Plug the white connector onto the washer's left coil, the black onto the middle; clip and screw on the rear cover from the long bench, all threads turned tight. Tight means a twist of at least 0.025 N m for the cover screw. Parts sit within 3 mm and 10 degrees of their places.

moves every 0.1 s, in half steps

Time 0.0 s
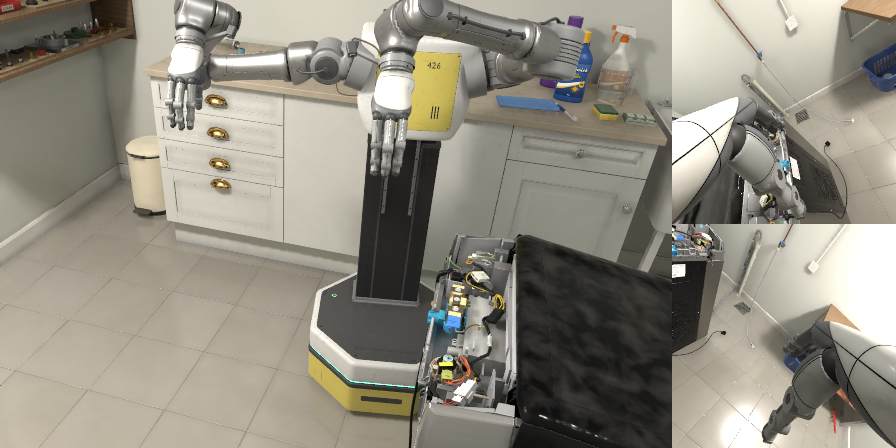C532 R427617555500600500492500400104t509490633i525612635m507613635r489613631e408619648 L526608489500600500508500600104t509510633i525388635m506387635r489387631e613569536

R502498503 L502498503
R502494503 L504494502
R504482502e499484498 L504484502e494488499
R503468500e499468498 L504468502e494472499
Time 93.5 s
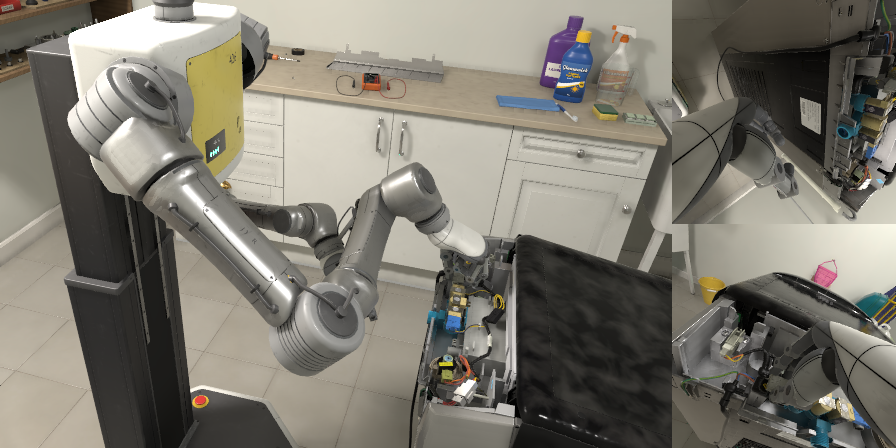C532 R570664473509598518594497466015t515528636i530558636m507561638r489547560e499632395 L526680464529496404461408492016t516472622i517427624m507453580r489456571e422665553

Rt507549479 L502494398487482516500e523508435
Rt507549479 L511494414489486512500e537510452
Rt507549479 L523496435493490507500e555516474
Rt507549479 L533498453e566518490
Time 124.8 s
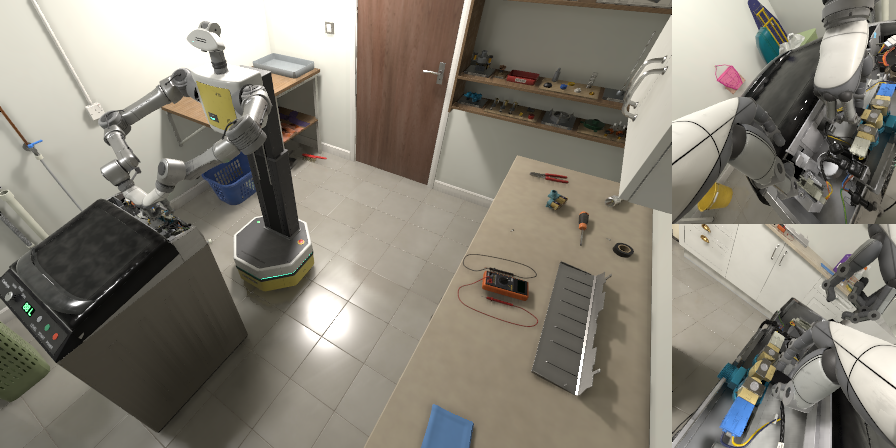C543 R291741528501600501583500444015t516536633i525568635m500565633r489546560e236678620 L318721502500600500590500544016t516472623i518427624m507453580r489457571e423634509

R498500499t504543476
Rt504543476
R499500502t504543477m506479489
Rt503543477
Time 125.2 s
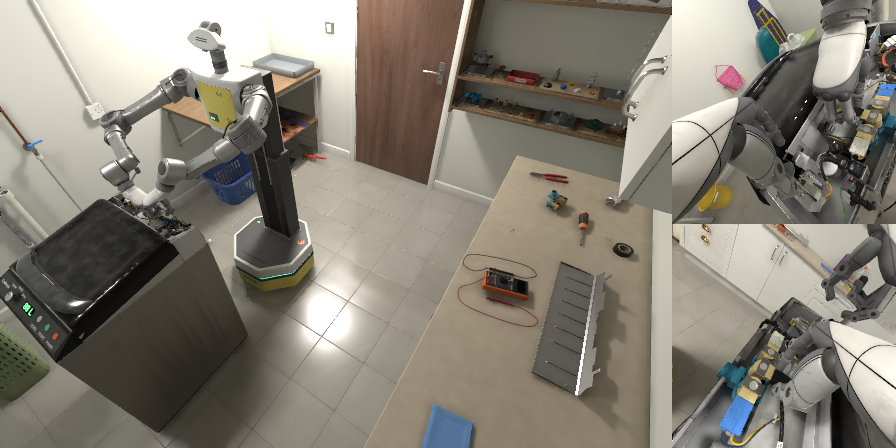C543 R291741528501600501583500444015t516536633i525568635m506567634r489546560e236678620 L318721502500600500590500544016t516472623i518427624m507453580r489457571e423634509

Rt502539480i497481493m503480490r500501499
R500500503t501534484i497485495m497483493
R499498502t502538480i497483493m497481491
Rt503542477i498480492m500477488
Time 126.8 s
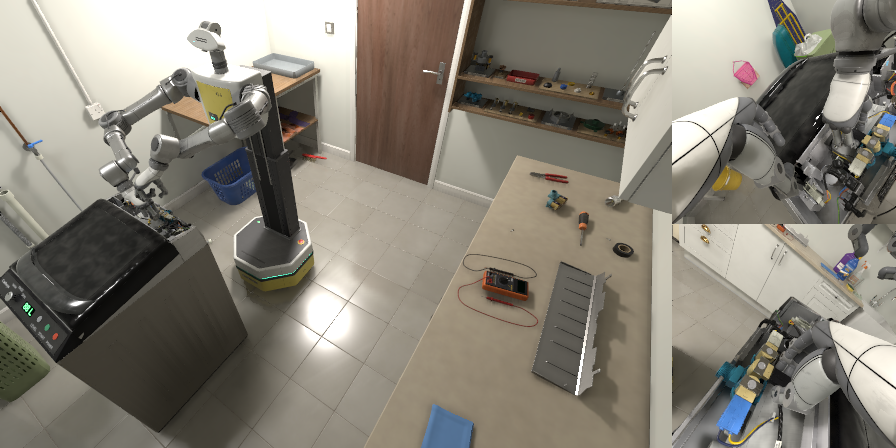C543 R290741528501600501583500444023t516533633i524572635m507571635r489547560e236678620 L317699508499600500583501556016t516472623i518427624m507453580r489457571e423622511

R500464503 L496406529501482498500
R500446507t499496500i501502500m500501500r500498504 L496410529500484500500
R496430512r500498505 L498416526500486500500
R493414522t500498501r500499505e480450510 L499438522498488499500e488456516
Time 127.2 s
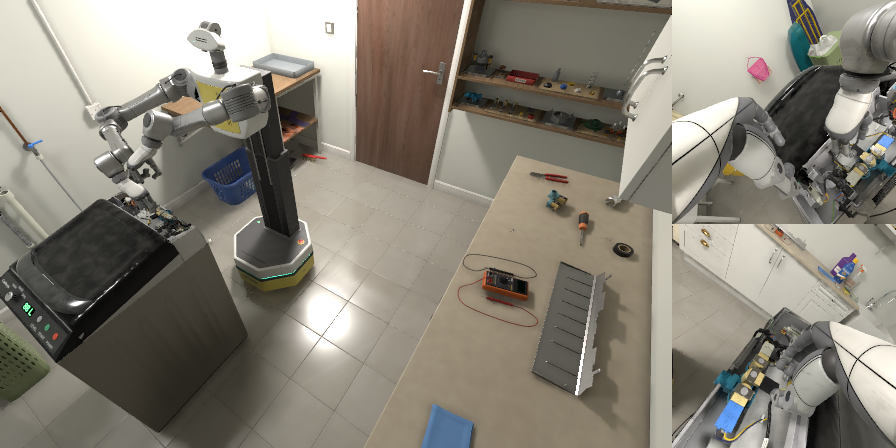C543 R290728529501600501583500444029t515529633i525574635m507573635r489545564e234672621 L316681513499600500576501565016t516472623i518427624m507453580r489457571e422610515

R490408530i501499500r500499506e476444520 L499462514
R486408537500502500500r500499506 L500482507
R479414539500508500500 L500494503501498498500
R468424544503516500500r500499503
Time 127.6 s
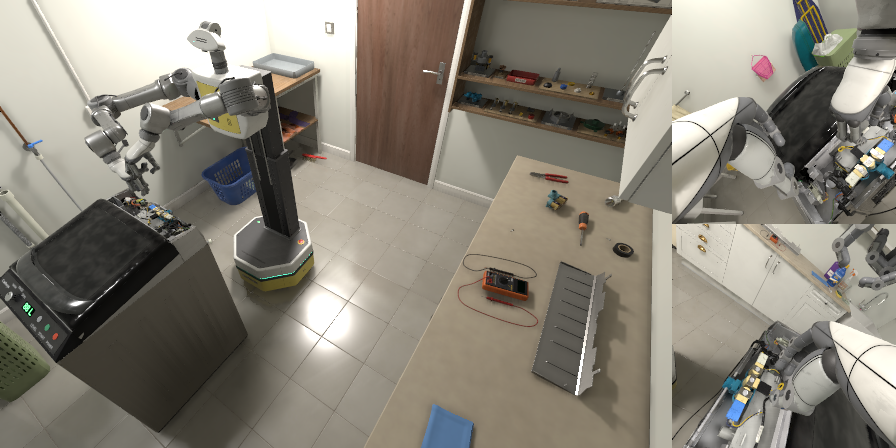C543 R286710536501600500580500441029t515528634i526574635m507573635r489544570e228661627 L316678515500600500574500567016t516472623i518427624m507453580r489457571e422606517

R456438547503524500500 L500500503500500500500
R450448548500532500500 L500498503
R447454548500534500500
R446456547500536500500
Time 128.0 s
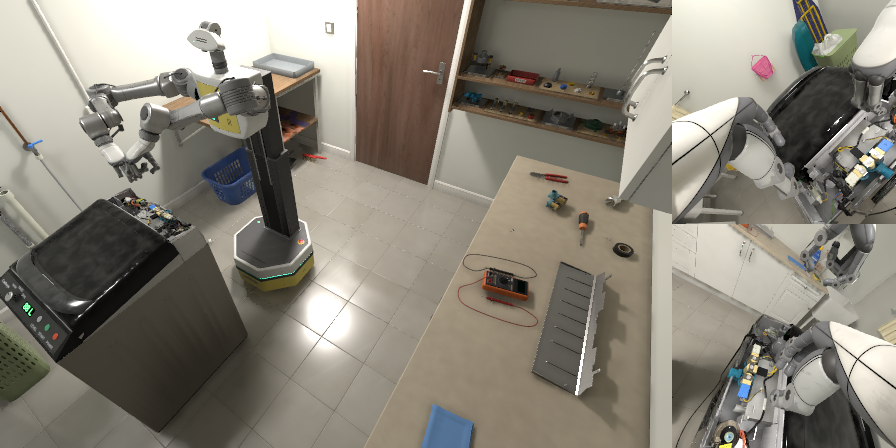C543 R275699546501600500565500424029t515528634i526574635m507573635r489544571e222653642 L316678515500600500574500567016t516472623i518427624m507453580r489457571e421606517

R446456547500536500500
R445456549502536501500e488462571
R446456550502536501500e493458567
R446454550500536500500
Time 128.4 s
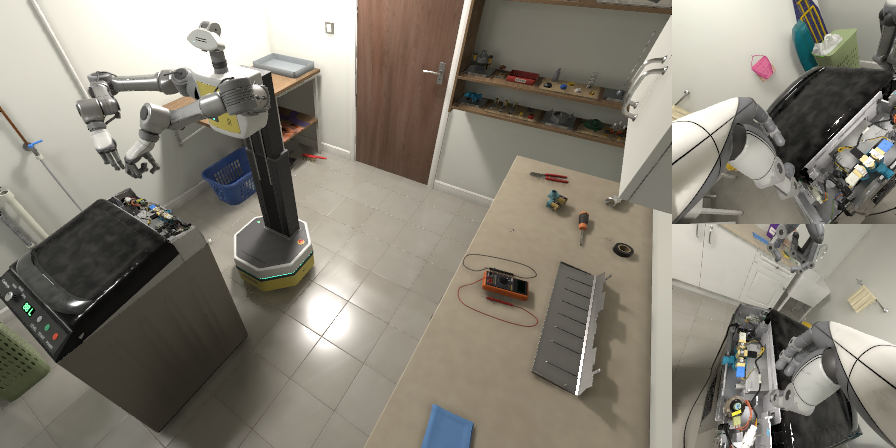C543 R263690556501600500542500409029t515528634i526574635m507573635r489544571e219645658 L316678515500600500574500567016t516472623i518427624m507453580r489457571e421606517

R446456547500536500500
R446454547502536501500
R446456547500536503500
R445454549500536503500
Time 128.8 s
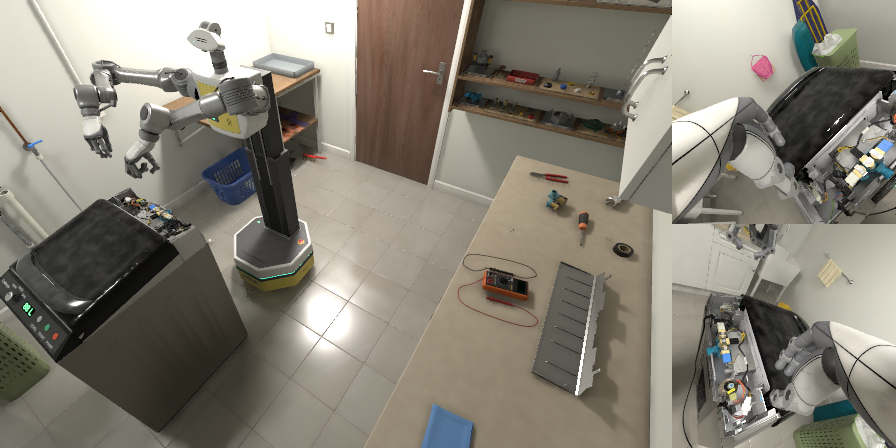C543 R250681566500600500516500401029t515528634i526574635m507573635r489544571e220638674 L316678515500600500574500567016t516472623i518427624m507453580r489457571e421606517

R446456550502536501500
R449456547500536500500
R455460541500532500500
R465468531502524501500
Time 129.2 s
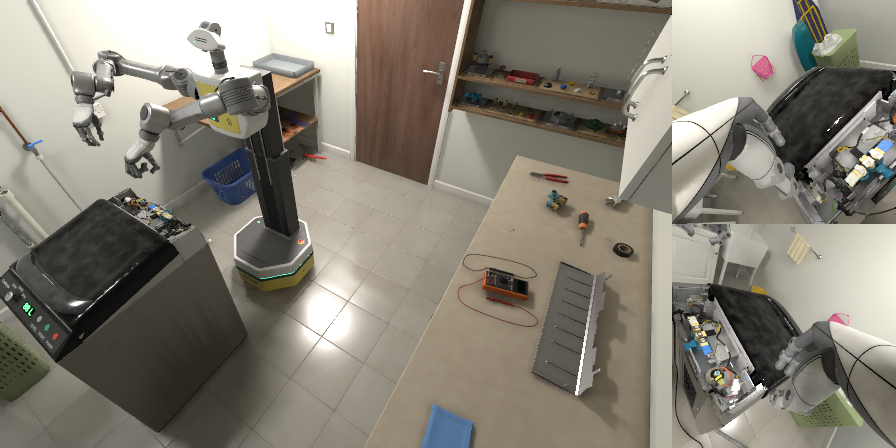C543 R239672575500600500492500400029t515528634i526574635m507573635r489544571e222631686 L316678515500600500574500567016t516472623i518427624m507453580r489457571e421606517

R477478521502516501500
R490490510
hold
hold
R504498501
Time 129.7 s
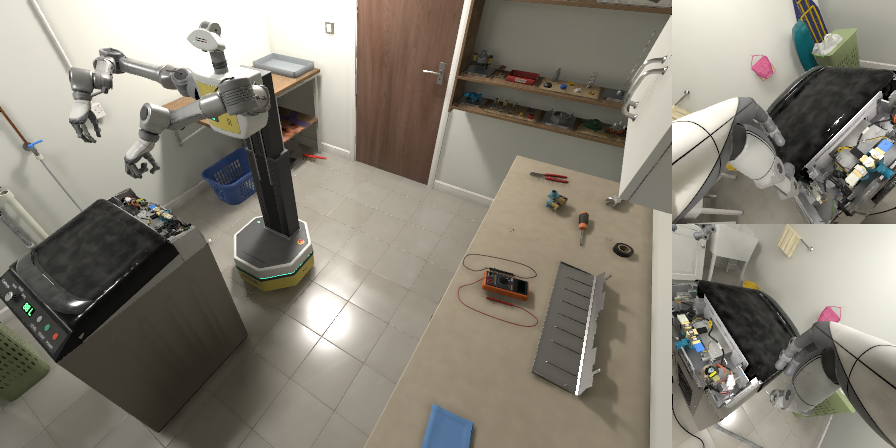C543 R237671577500600500487500401029t515528634i526574635m507573635r489544571e224629689 L315678515500600500574500567016t516472623i518427624m507453580r489457571e421606517

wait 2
R504498501 L504498501
R506498499
hold
R504498501
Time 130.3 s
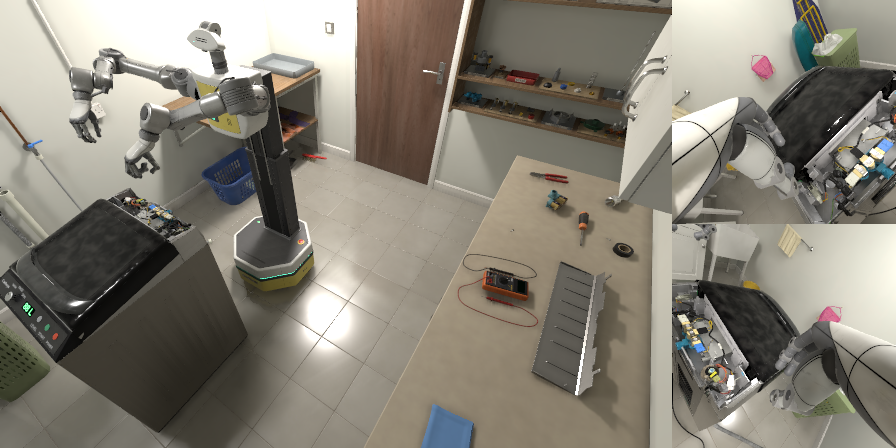C543 R237670577500600500487500401029t515528634i526574635m507573635r489544571e223629689 L316678515500600500574500567016t516472623i518427624m507453580r489457571e421606517

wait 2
Li500498501m500500501
Lt498507506i500490508m499499513
Lt496520512i503476512m498486536
Lt494532510i506468509m499454550
